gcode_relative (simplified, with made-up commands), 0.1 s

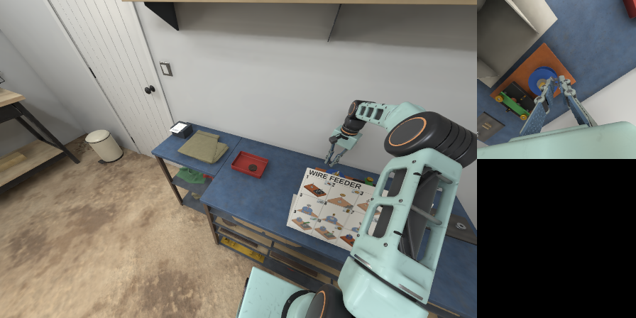R 677 -57 970, 1 0 -100, 46 89 1, 15. Base. Camera -5 165 1544, 65 26 -71, 37 -93 0

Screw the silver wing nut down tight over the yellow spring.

G91 G1 X-0.4 Y-17.9 Z0.8 A0.1 B-0.1 C5.8 S0.0
